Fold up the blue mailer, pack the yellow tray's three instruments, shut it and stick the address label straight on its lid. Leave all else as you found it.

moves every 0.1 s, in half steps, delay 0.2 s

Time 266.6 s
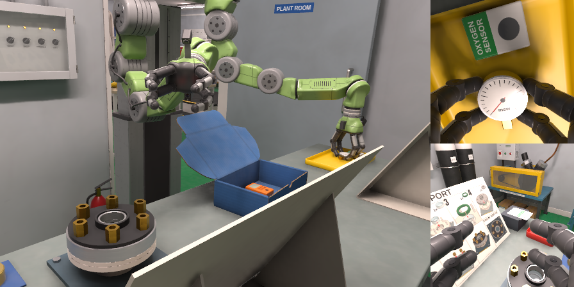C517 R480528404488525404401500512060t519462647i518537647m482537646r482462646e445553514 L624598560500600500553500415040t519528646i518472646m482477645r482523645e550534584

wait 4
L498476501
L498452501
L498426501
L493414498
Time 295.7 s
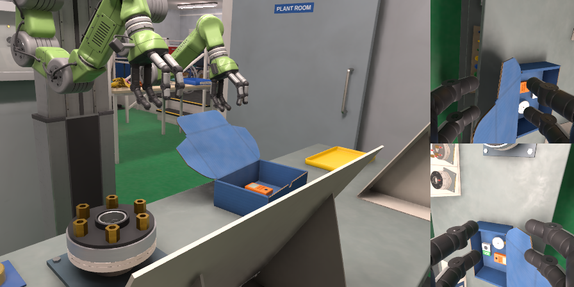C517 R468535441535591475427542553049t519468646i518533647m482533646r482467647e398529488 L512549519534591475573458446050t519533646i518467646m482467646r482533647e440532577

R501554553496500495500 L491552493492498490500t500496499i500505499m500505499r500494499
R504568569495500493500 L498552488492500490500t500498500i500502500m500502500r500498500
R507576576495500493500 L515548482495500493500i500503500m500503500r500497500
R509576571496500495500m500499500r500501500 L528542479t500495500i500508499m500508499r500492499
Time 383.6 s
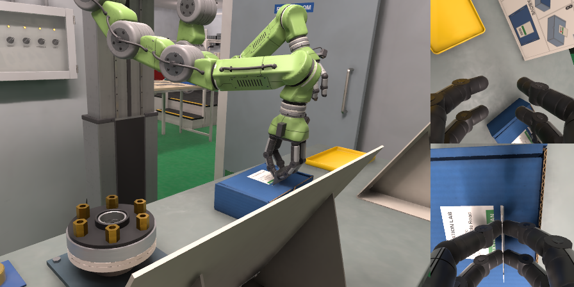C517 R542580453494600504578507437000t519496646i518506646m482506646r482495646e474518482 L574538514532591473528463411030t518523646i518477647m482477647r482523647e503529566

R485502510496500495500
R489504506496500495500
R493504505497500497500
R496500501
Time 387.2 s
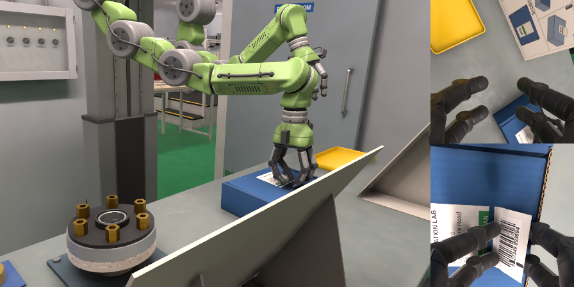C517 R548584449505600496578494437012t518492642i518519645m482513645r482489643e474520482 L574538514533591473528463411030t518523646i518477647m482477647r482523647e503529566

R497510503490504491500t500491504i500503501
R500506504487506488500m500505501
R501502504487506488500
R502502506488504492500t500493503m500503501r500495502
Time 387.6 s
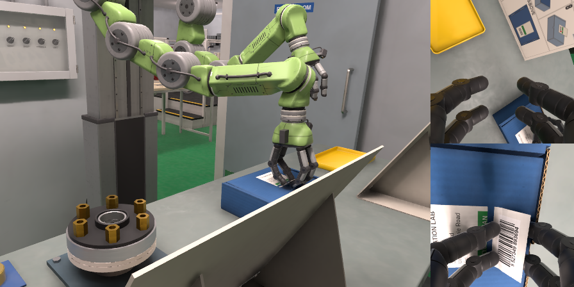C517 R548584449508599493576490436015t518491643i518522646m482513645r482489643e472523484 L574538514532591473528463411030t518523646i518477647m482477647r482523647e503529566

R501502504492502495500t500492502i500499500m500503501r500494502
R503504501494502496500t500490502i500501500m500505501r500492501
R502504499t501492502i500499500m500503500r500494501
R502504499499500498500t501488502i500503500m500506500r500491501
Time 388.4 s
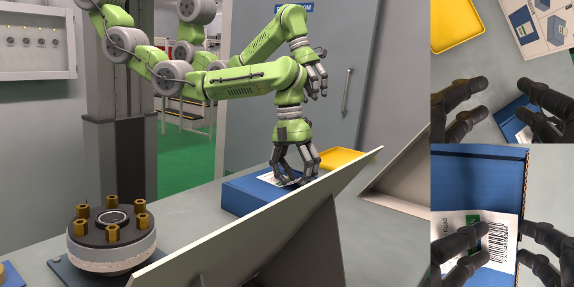C517 R551582448516597484573477435030t519478646i518524646m482524647r482477646e469527487 L574538514532591473528463411030t518523646i518477647m482477647r482523647e503528566

R496506501t500488501
R494496502501500502500
R494484502504500505500t500494502i500499500m500499500r500497501
R496472501507500506500t500505500i500493499m500493499r500508499
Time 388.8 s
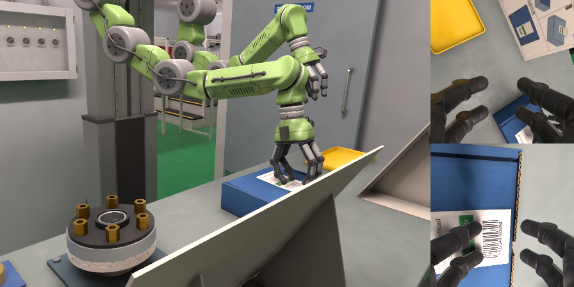C517 R552581447517597483573476435042t518470646i518528646m482528647r482469646e469527486 L574538514532591473528463411030t518523646i518477647m482477647r482523647e503529566

R499466498507500506500t500516497i500484496m500484496r500519496
R497478499504500505500t500522494i500475491m500475491r500529491
Rt500500501i500505501m500505501r500499501
Rt500491503i500515504m500515504r500488504
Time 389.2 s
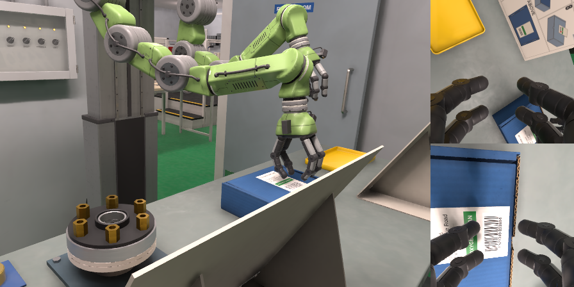C517 R551577447513598487573481435033t518473646i518522645m482522645r482474645e472523485 L574538514532591473528463411030t518523646i518477647m482477647r482523647e503529566

Rt500489503r500484505
hold
R496500501t500501500i500501500m500501500r500500501
R493500505503502503500i500499500m500499500r500501500
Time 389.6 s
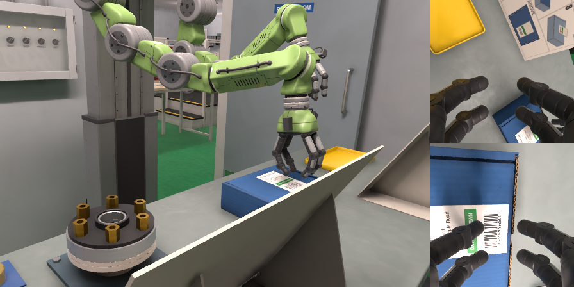C517 R551576447512598488574483435038t518472647i518526646m482526646r482474646e472522484 L574538514532591473528463411030t518523646i518477647m482477647r482523647e503528566

R490502508507502506500t500503500i500498500m500497500r500503500
R488504509509504507500t500503499i500496499m500496499r500505498
R486506509510504509500t500509498i500488497m500488497r500513496
R487506511510504509500t500504500i500496500m500496500r500504500
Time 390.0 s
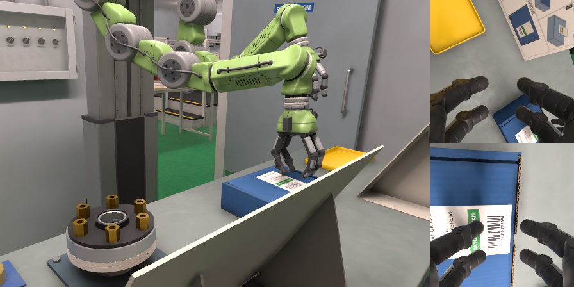C517 R551576448510599490573486434038t518473647i518527646m482527647r482473647e473521484 L574538514532591473528463411030t518523646i518477647m482477647r482523647e503528566

R487504511510504509500t500501500i500498500m500498500r500502500
R487506511510504509500t500509498i500488497m500487497r500512497
R488508509507504508500t500502501i500499501m500499501r500501501
R491516505t500506499i500492498m500491498r500508498
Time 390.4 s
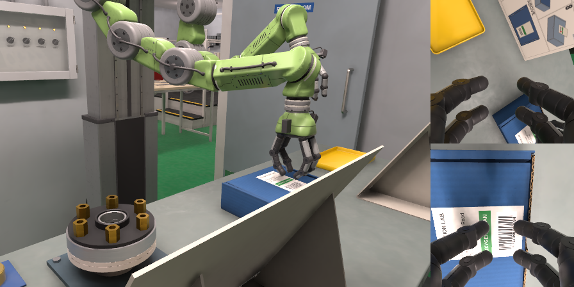C517 R548578450503600496572495431026t518479646i518520645m482520646r482480645e475519483 L574538514532591473528463411030t518523646i518477647m482477647r482523647e503529566

R494520502503500501500t500497501i500505502m500506502r500494502
R494524502t500498501i500504502r500495502
R494522502m500506502
R493522505
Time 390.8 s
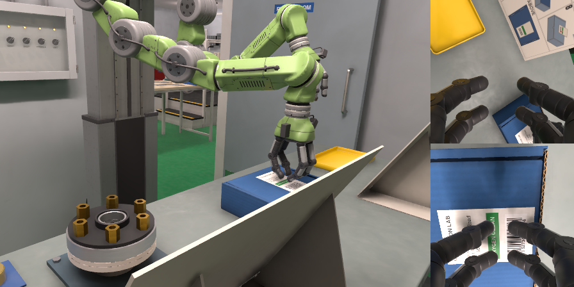C517 R547581452499600500571500429014t518484645i518514644m482513645r482487644e476517482 L574538514532591473528463411030t518523646i518477647m482477647r482523647e503529566

R493528505
R493530505t500498501
R493532505r500497501
Rt500497502r500496502
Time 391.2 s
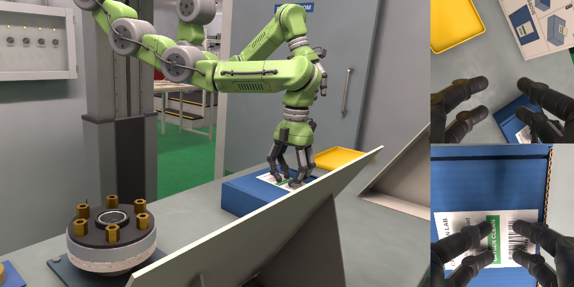C517 R547583452500600500571500430020t518483646i518519647m482519647r482483646e476518482 L574538514533590473528463411030t518523646i518477647m482477647r482523647e503528566

hold
Rt500496502
Rr500496502
Rr500495503
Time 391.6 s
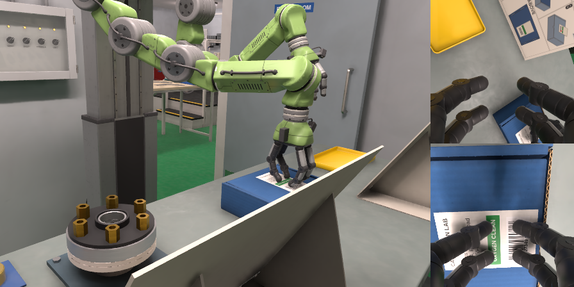C517 R547583452501600500571500430020t518483646i518519647m482519646r482483645e476517482 L574538514533591473528463411030t518523646i518477647m482477647r482523647e503529566

Rt500496503
Rt500495503r500495503
Rr500494503
hold
Rt501494503
Rr500493504
hold
R491532505t501494503r500492504
R493520505r500492503
R494506502t501493502
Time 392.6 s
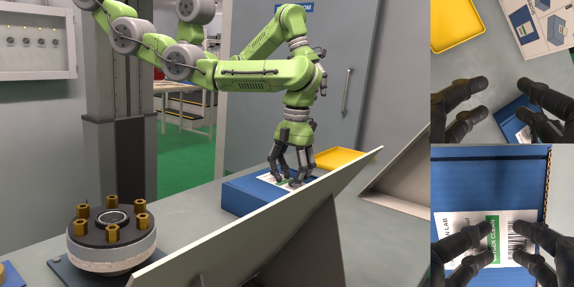C517 R547583452500600501571500430021t518482647i518519647m482519647r482482646e477517481 L574538514533590473528463411030t518523646i518477647m482477647r482523647e503529566

R496494501t501493502r500491503
R495482504
R487478511
R477478519t500503499r500502499
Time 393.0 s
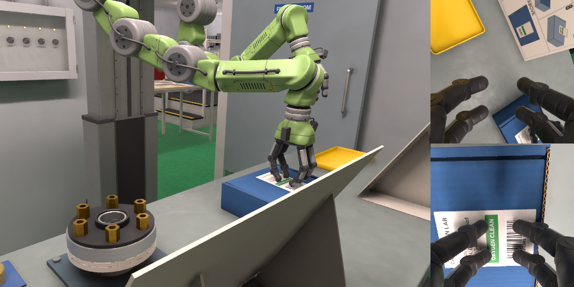C517 R547582452499600501571501430026t519477648i518519647m482519647r482478649e476517482 L575539514532591473528463411030t518523646i518477647m482477647r482523647e503529566

R466488530t499505498r500506498
R464496535r500506497
R471508526
R483518513
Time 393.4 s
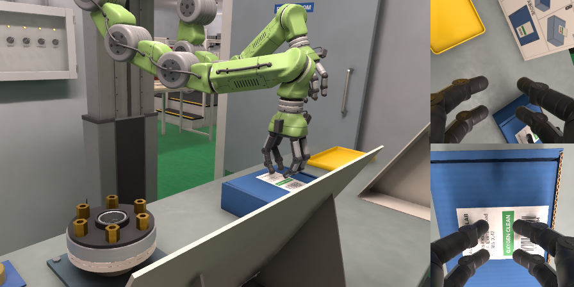C517 R543579456500600500571500430024t519479647i518519647m482519647r482478648e472522484 L574538514533591473528463411030t518523646i518477647m482477647r482523647e503528566

R491522505
R493526505
R495522504
R493526505
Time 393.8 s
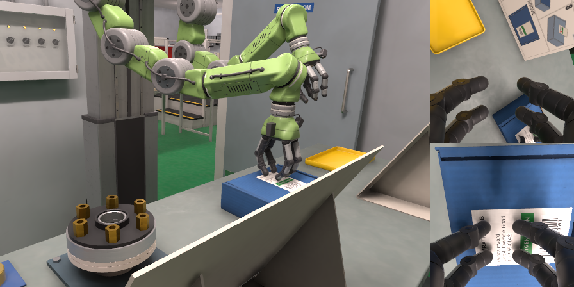C517 R540582459500600500571500430023t518480647i518519647m482519647r482481646e468526487 L574538514532591473528463411030t518523646i518477647m482477647r482523647e503528566

R493530503
R493532503r500499501
R494534502t501499501r500498502
Rt501501500i500495498m500496499r500501500
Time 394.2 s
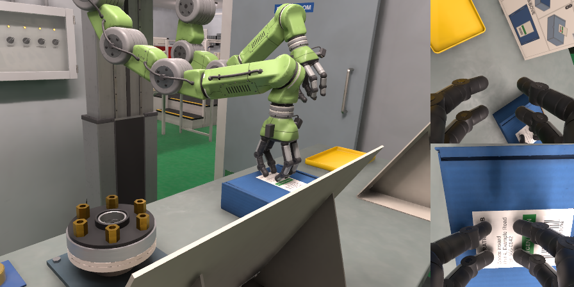C517 R540583459501600500571499430022t518482646i518520647m482520646r482482645e468526487 L573538515533590473528463411030t518523646i518477647m482477647r482523647e503528566

Rt501504499i500490497m500491497r500507498
Rt500506499i500489497m500489497r500509498
R494532502t500506499i500491497m500489497r500510498
hold
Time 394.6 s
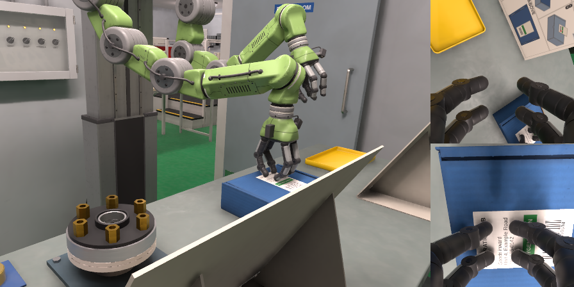C517 R539583459500600501571500430014t518484644i518513645m482515645r482485644e468526487 L573538514533590473528463411030t518523646i518477647m482477647r482523647e503529566

Rt501502501i500499500m500499500r500501500
Rt501500502i500504501m500503501r500497501
Rt501498502i500506502m500506502r500495502
Rt500497503i500506502m500507503r500494503
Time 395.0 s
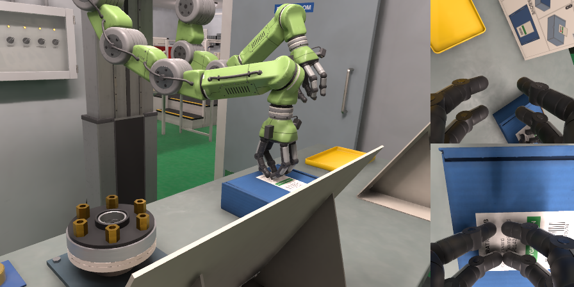C517 R539583460501600502571501430005t518487643i518507643m482507643r482492643e468527487 L573538515533590473528463411030t518523646i518477647m482477647r482523647e503529566

Ri500506502m500507503r500493503
Rt500497503i500506502m500507503r500493503
R496526500t501499502i500502501m500504502r500495502
R496514500496502501500t501503501i500495499m500498500r500501500
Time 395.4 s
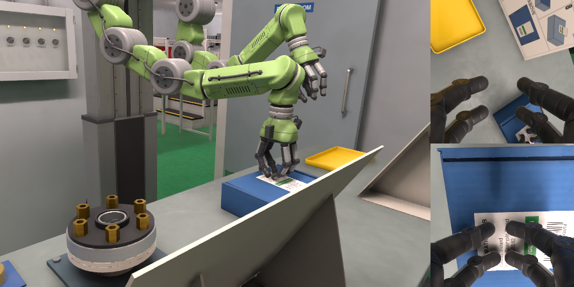C517 R540583460501600501571500430011t518485643i518512644m482510644r482490643e468527487 L574538515533590473528463411030t518523646i518477647m482477647r482523647e503528566

R496500500496502500500t501508498i500487495m500490496r500509496
R499486498t500516494i500477489m500479489r500520490
R502472495t500519491i500474485m500474485r500525486
R508470488497500499500i500479488m500477487
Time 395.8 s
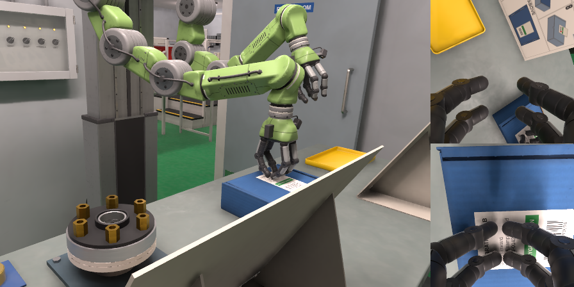C517 R539583459501600500571500429000t519490643i518505642m482506642r482493642e467527487 L574538514532591473528463411030t518523646i518477647m482477647r482523647e503529566

R512482485t500495504i500509506m500507505r500493505
Rt500497502i500503503m500501502r500498502
Rt500494503i500509504m500506503r500493504
Rt500498502m500505502
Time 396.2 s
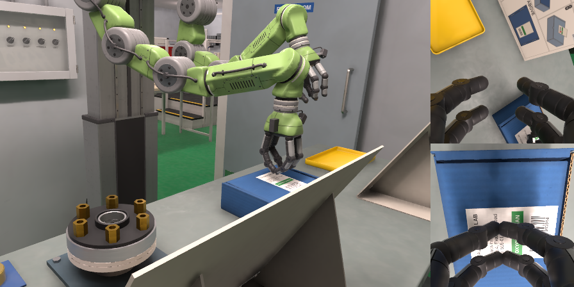C517 R542579457501600499571499429000t519490645i518505643m482507644r482493644e469525486 L574538514533590473528463411030t518523646i518477647m482477647r482523647e503528566

R504498494t500501501i500503502m500502502r500499502 L498498501
R519498476t500502499i500496499m500496499r500504499
R530500461t500501500i500501500m500500501r500501500
R533500458t500504500i500496500m500496500r500504500
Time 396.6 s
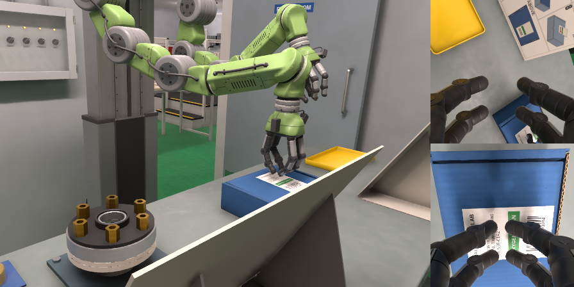C517 R543579456501600499571499430006t519488646i518511646m482511647r482489647e470524486 L574538514532591473528463411030t518523646i518477647m482477647r482523647e503528566

R527504469t500503501m500496501 L497500499
R515512484t500504500i500497501m500495500r500504500
R502522495t500504500i500496500r500504500
R496526501t500509496i500488494m500486493r500513494
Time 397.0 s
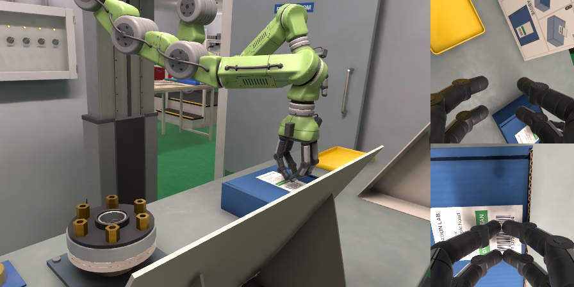C517 R550580448500600499571499429000t519492647i518507646m482507647r482492647e478515481 L574538514532591473528463411030t518523646i518477647m482477647r482523647e503528566

R494522502t500518490i500474485m500473484r500527485
R493522505t500519490i500473484m500471483r500528484
R491528505t500525484i500465475m500463474r500536475
hold
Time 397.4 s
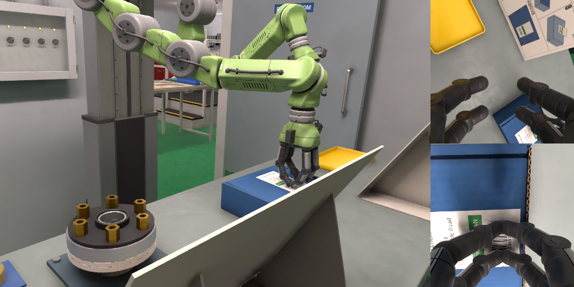C517 R550583448501600499571498429000t518495646i518505646m482505646r482495646e479514480 L574538514533590473528463411030t518523646i518477647m482477647r482523647e503528566

R491528503t500524485
hold
R491528503m500464475
Ri500465476
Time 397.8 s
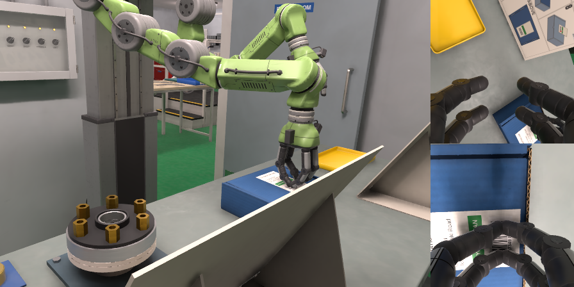C517 R550583448502600498571497430000t518496645i518505646m482505646r482495645e479514480 L574538514533591473528463411030t518523646i518477647m482477647r482523647e503528566

hold
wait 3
R493516503t500523486i500466477m500465476r500533477
R493504503t500515492i500476486m500475486r500523486
R494490502t500499499i500496497m500496497r500503497
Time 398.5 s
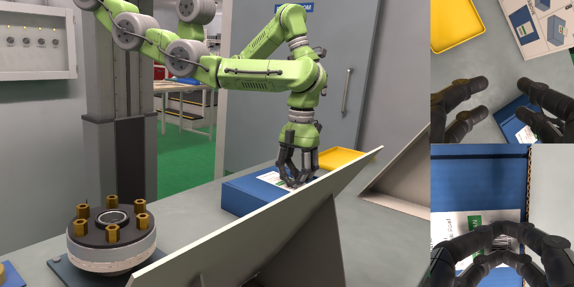C517 R550583448502600498571497430000t518496645i518505646m482505646r482495645e479514480 L574538514533590473528463411030t518523646i518477647m482477647r482523647e503528566

R494474500t500495502i500504501m500504501r500496501
R493450498t500490501i500510501m500510501r500490501
R485438499t500496501i500505501m500505501r500496501
R475442496497498499500t500493500i500508500m500508500r500492500
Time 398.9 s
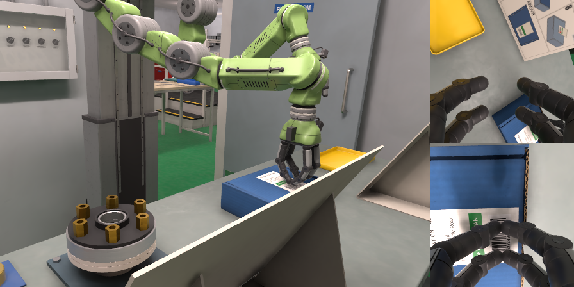C517 R550580448501600499571498430000t518492646i518507646m482507646r482492646e478515480 L575538514532591473528463411030t518523646i518477647m482477647r482523647e503528566

R460452489494494496500t500498500i500503500m500503500r500497500
R439454480492490495500t500493500i500508500m500508500r500493500
R419450472489488493500t500498500i500503500m500503500r500497500
R407446468488488492500t500494500i500507500m500507500r500493500
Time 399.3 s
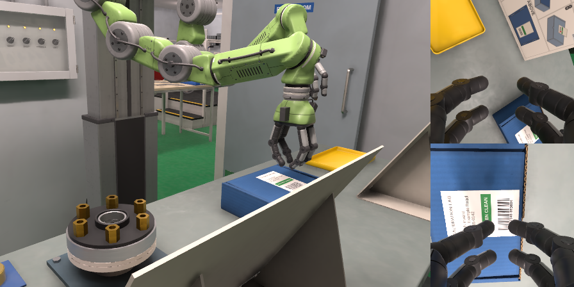C517 R545569446504600496573494432014t518485647i518515646m482515647r482485646e474517481 L574538514532591473528463411030t518523646i518477647m482477647r482523647e503528566

R401444469488486490500t500498500i500502500m500502500r500497500
R400444467486486490500t500493500i500507500m500507500r500493500
R399444465486486492500t500498500i500502500m500502500r500498500
R402444466486486492500t500493500i500507500m500507500r500493500
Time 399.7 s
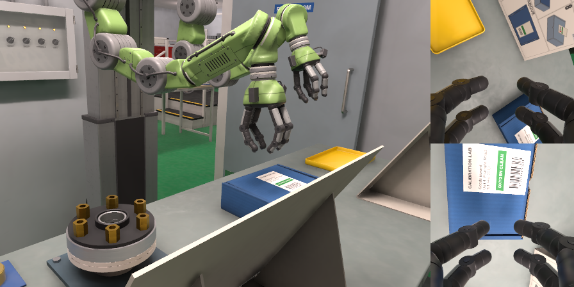C517 R526558440513598488578482440025t518479647i518521646m482521647r482479646e459526483 L574538514532591473528463411030t518523646i518477647m482477647r482523647e503528566

R402444466486486492500t500498500i500502500m500502500r500498500
R402446466486486492500t500493500i500507500m500507500r500493500e437494509 Le502502499
R401446464486486492500t500498500i500502500m500502500r500498500
R406446467488488492500t500494500i500507500m500507500r500493500
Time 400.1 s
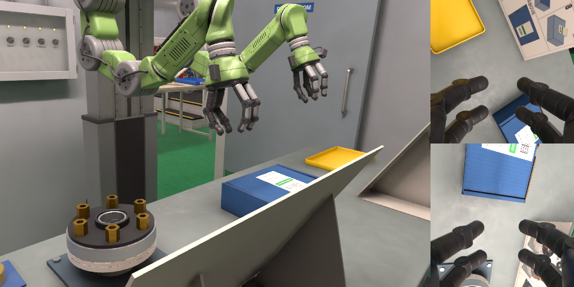C517 R507546432522595480581470450037t518473647i518526647m482526647r482474647e444529485 L574538514532591473528463411030t518523646i518477647m482477647r482523647e503528566

R414452470489488493500t500499500i500502500m500502500r500498500
R431462476492490495500t500494500i500507500m500507500r500493500
R451474484492494496500t500493500i500507500m500507500r500493500
R474486493t500494500
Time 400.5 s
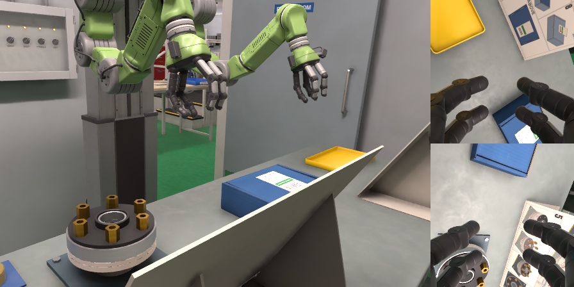C517 R489536426530592474583461461047t518468647i518531647m482531647r482469647e432528487 L574538514532591473528463411030t518523646i518477647m482477647r482523647e503528566

R490494497
hold
hold
hold
